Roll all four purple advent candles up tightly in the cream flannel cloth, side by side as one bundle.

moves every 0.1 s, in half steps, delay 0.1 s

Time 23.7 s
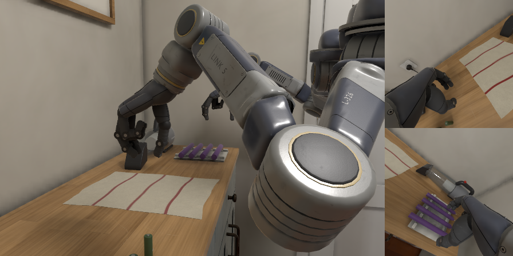C509 R526535544500600500402500522079t515499624i524591626m506595625r490540566l479539560e619522541 L479532393502599510597500476029t515475624i524432626m507431625r490460566l478461560e528525320

R503516496t500512500i500489500m500488500
R501516497t500512500i500489500m500488500
R502516499t500511500i500488500m500488500 L501500497
R502516499t500509500i500494500m500489500
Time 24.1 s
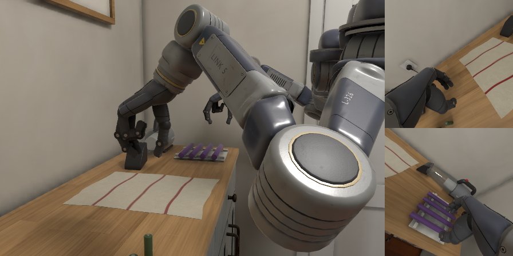C509 R526539543500600500402500522050t515514625i524578626m506580625r490540566l479539560e620524540 L479532393502599510597500476029t515475624i524432626m507431625r490460566l478461560e528525320

R502518499t500507500i500495500m500495500
R502518499t500503500m500496500
R502518499t500499500m500499500e504506495
R501518497t500506499i500495499m500495499r500501499l500500499
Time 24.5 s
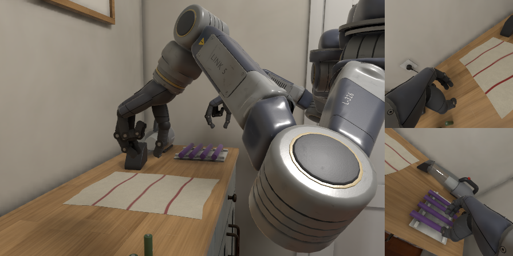C509 R526543544500600500402500522032t515523625i524570626m506570625r490540566l479539560e620527539 L479533392502599510597500476029t515475624i524432626m507431625r490460566l478461560e529525320

R502518499t500502500i500499500m500499500r500501500l501500500
R502518499
R503518498i500502500
R503516498
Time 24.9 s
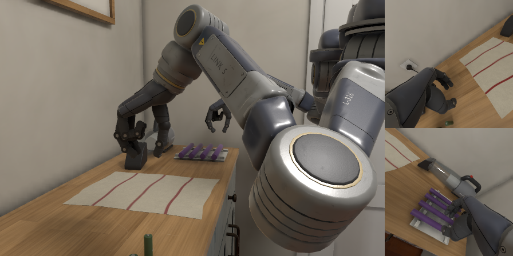C509 R525547543500600500402500522028t515525624i524568626m506568625r490540566l479539560e621529537 L479533393502599510597500476029t515475624i524432626m507431625r490460566l478461560e529525320

R502516499
R501516497
R502516499
R502514499
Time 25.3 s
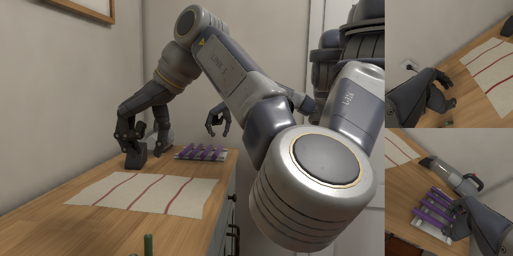C509 R526551543500600499402500522029t515525625i524569625m506568625r490540566l479539560e622532536 L479533393502599510597500476029t515475624i524432626m507431625r490460566l478461560e529525320

R502512499
R502510499
R502510499
R502508499
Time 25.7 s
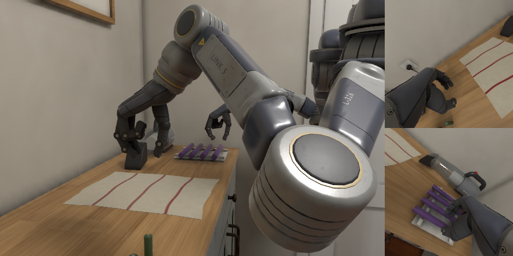C509 R526554543500600500402500522029t515525625i524569625m506568625r490540566l479539560e623534534 L479533393502599510597500476029t515475624i524432626m507431625r490460566l478461560e529525320

R502504499
hold
hold
R503514505
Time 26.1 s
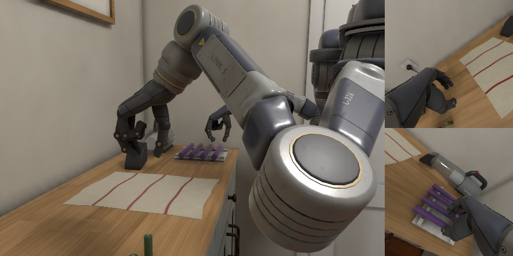C509 R526556543500600500402500522029t515525625i524569625m506568625r490540566l479539560e623534534 L479533393502599510597500476029t515475624i524432626m507431625r490460566l478461560e529525320

R503530510e507510492
R502540508e508514489
R502542503
R502536499
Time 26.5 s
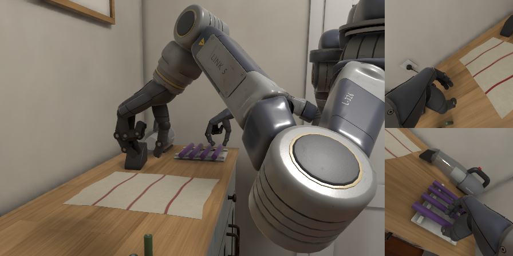C509 R526561545500600500402500522029t515525625i524569625m506568625r490540566l479539560e624537532 L479533393502599510597500476029t515475624i524432626m507431625r490460566l478461560e529525320

R502526499
R502514499
Rm501503501
Rm501504501
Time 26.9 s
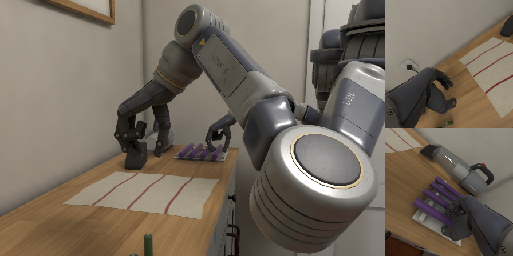C509 R526566545499600500402499522028t515525625i524569625m506566624r490540566l479539560e625540529 L480532392502599510597500476029t515475624i524432626m507431625r490460566l478461560e529525320

Rm501505501
Rt500505500i500496500m500499502
Rt500506500m500498502
Rt500506500i500495500
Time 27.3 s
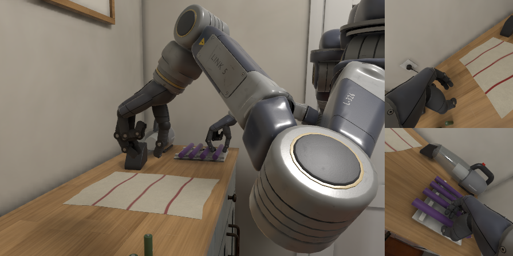C509 R526566545499600500402499522027t515525625i524569625m506564624r490540566l479539560e625540529 L479533392502599510597500476029t515475624i524432626m507431625r490460566l478461560e528525320

Rt500503500i500495500m500503501
Rt500500499i500495500
Ri500495500m500503500
Rt500505499i500499500m500499500
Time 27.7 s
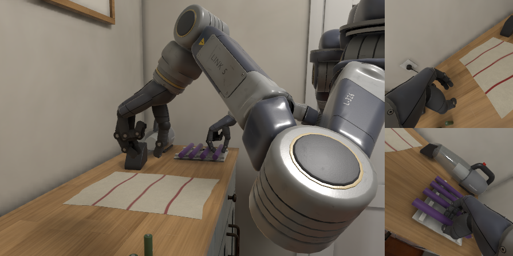C509 R526567545499600500402499522019t515529625i524563626m506562625r490540566l479539560e625540529 L479533392502599510597500476029t515475624i524432626m507431625r490460566l478461560e528525320

Rt501511498i499497499m500497499r500500498l500500498
Rt501516496i499495497m500495498r500500497l500500497
Rt501517495i499494497m500494498
Ri499494498r500500497l501500497
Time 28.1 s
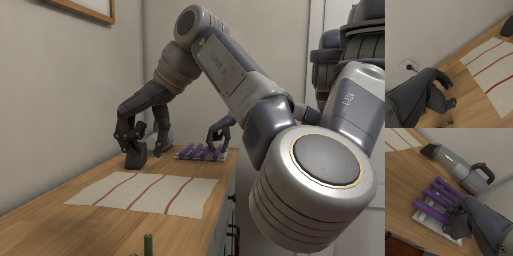C509 R526567545499600500402499522017t515530624i524562625m506562625r490540564l479539558e625540529 L479533392502599510597500476029t515475624i524432626m507431625r490460566l478461560e528525320

Rr500500497
Rt501515496l501501498
Rr500500497l500500498
R502498499
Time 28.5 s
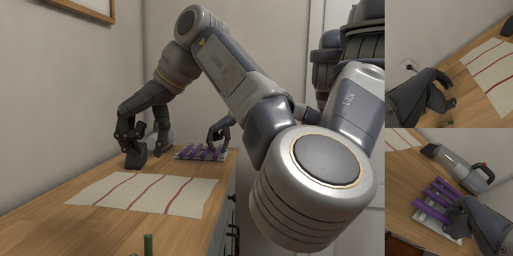C509 R526567545500600500402500522016t515530624i524562625m506562625r490540561l479539555e625540529 L479532392502599510597500476029t515475624i524432626m507431625r490460566l478461560e528525320

R502484499r500501497l500500498
R501464497
R497444495
R491434484r499501498l500501499e481464531 L503498498
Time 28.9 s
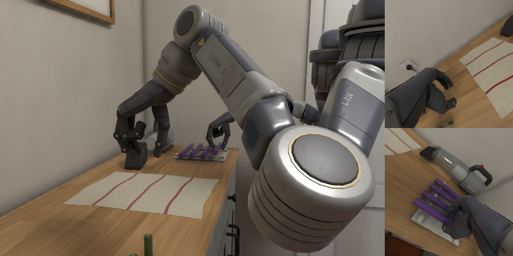C509 R525562545500600500402500522017t515531624i524562625m507562625r490541558l479540553e624538531 L479533393502599510597500476029t515475624i524432626m507431625r490460566l478461560e528525320

R469452460e465470531
R448478435e443484525
R438494425m499493497r500501499l500501499e431492520
R435500424e425494517
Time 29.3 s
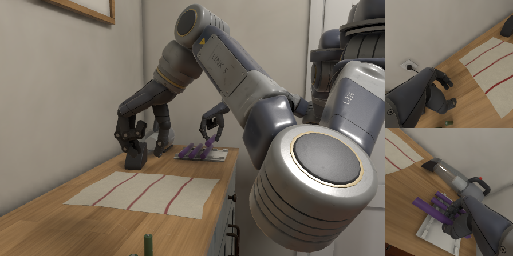C509 R517554535500600500402500522017t515531624i524562625m507562625r490542556l478541552e616533537 L479532393502599510597500476029t515475624i524432626m507431625r490460566l478461560e529525320

R437500423e420494512
R438500422e416494505
R438500422500502500500e414492502
R437500423e410492495
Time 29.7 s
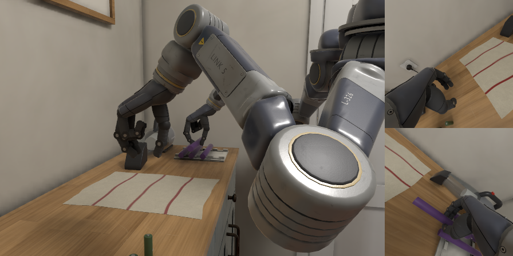C509 R503554518500600500402500522017t515531624i523562625m506562625r490542556l478541551e599531540 L479532393502599510597500476029t515475624i524432626m507431625r490460566l478461560e529525320

R437500423e409492489
R438500425e410490482
R438500425e411488476
R438500425501502502500e412486469
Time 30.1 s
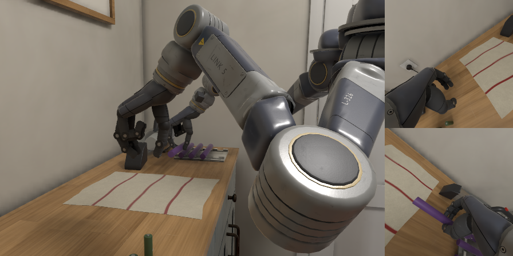C509 R488555502501600500403501522017t515531624i523562625m506562625r490542556l478541551e579529537 L479533392502599510597500476029t515475624i524432626m507431625r490460566l478461560e529525320

R438502425e415486463
R438500425e418484456
R439500424e423484451
R439500424e426484445
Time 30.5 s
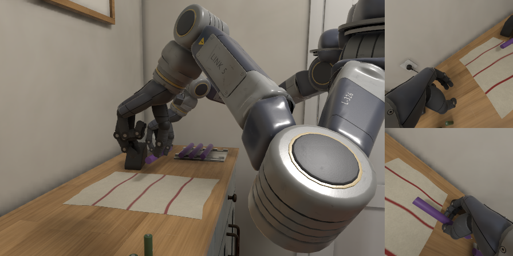C509 R474555485501600500403501523017t515531624i523562625m506562625r490542556l478541551e560525529 L479532392502599510597500476029t515475624i524432626m507431625r490460566l478461560e529525320

R440502426e431484442
R446506427499502503500e439484440
R461512430
R476518436
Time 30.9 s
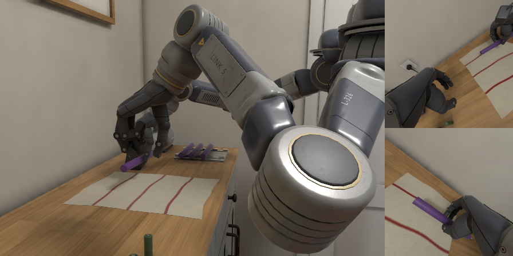C509 R462556471500600500403500524017t515531624i523562625m506562625r490542556l478541551e545522517 L479533392502599510597500476029t515475624i524432626m507431625r490460566l478461560e529525320

R486520446
R491518455
R495514466
R495510475
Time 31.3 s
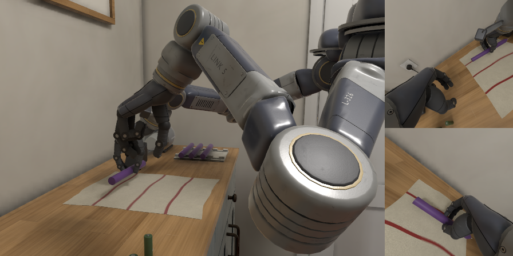C509 R457561458500600500403500524017t515531624i523562625m506562625r490542556l478541551e539522507 L479533392502599510597500476029t515475624i524432626m507431625r490460566l478461560e529525320

R499506487
hold
hold
hold
hold
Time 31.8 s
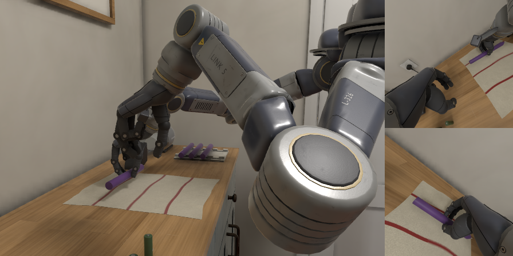C509 R457562454500600500403500524017t515531624i523562625m506562625r490542556l478541551e538523504 L479533392502599510597500476029t515475624i524432626m507431625r490460566l478461560e529525320

hold
R502498503
hold
R502498503
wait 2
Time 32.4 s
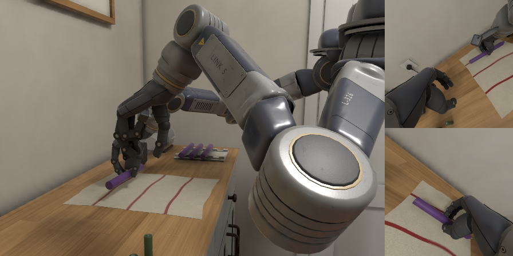C509 R457562455500600500403500524017t515531624i523562625m506562625r490542556l478541551e538523505 L479533392502599510597500476029t515475624i524432626m507431625r490460566l478461560e529525320

R503514501e500502500
R503532501e502508499
R503534501
R503526501
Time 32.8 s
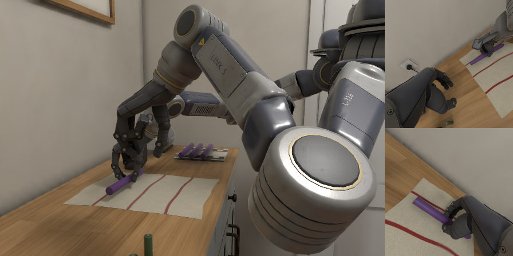C509 R457567455500600500403500524017t515531624i523562625m506562625r490542556l478541551e538524505 L479533392502599510597500476029t515475624i524432626m507431625r490460566l478461560e529525320

R503514501
R503504501
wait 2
Rt500507498i500496499m500497499
Rt500499500i500499500m500499500
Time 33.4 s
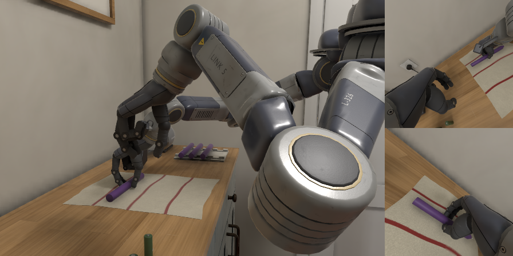C509 R457570455500600500403500524017t515531624i523562625m506562625r490542556l478541551e539525505 L479533392502599510597500476029t515475624i524432626m507431625r490460566l478461560e529525320

Rt500498500i500502500m500501500
Rt500498500i500503500m500503500
Rt500497500i500505500m500504500
Rt500496500i500505500m500505500r500499502l500499501
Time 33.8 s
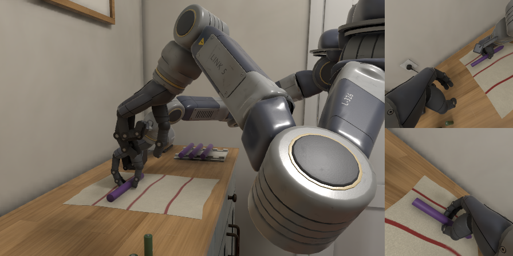C509 R457570455500600500403500524021t515528625i524564625m506564625r490542556l478541551e539525505 L479533392502599510597500476029t515475624i524432626m507431625r490460566l478461560e529525320

Rt500497500r500497503l501497503
Rm500503500r500498506l501498505
Rl501499503
Rr500500503l500500502
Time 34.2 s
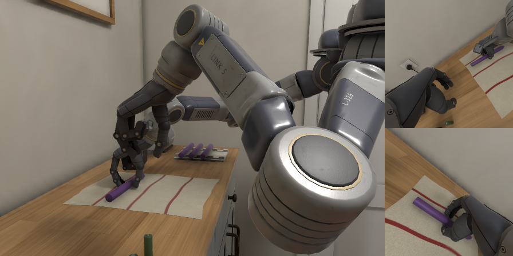C509 R457570455500600500403500524029t515525625i524568625m506568625r490540560l479539555e539525505 L479533392502599510597500476029t515475624i524432626m507431625r490460566l478461560e529525320

R503490501r500500502l500501503
R503472501r500500502
R507452508r500500502l500501503
R514442522r500500502l500500502
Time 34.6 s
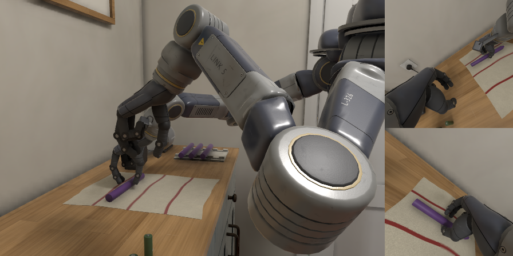C509 R457566455500600500403500524029t515524625i524568625m506569625r490540563l478540558e539525505 L479533392502599510597500476029t515475624i524432626m507431625r490460566l478461560e529525320

R529452543r500500502e515484540
R544474567e536496560
R554490584l501499500
R559496589499498498500
